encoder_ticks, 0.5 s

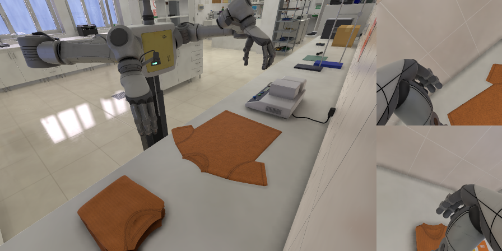R joints 63 86 -59 114 61 -74 72, 657 -452 289, 0 0 -100, 92 -40 0, 73, tips 12 9 135, 25 97 136, 6 98 135, -11 100 131. L joints 85 43 -59 103 60 -92 73, 710 68 360, 0 0 -100, -100 0 0, 72, tips 12 -9 135, 24 -96 136, 6 -98 135, -11 -99 131. Torso joints 814. Base. Camera 1075 -676 571, -61 57 -55, 70 71 -4
2768,3022,1380,3339,2745,1202,2864,73,12,9,135,25,97,136,6,98,135,-11,100,131,3013,2539,1374,3220,2729,997,2878,72,12,-9,135,24,-96,136,6,-98,135,-11,-99,131,814,0,0,2048

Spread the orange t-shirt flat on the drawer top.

2787,2875,1335,3277,2682,1233,2835,78,11,4,133,25,98,136,6,99,135,-11,100,131,2923,2574,1327,3190,2662,1117,2832,80,10,-3,134,24,-99,135,6,-99,135,-11,-99,131,807,0,0,2048
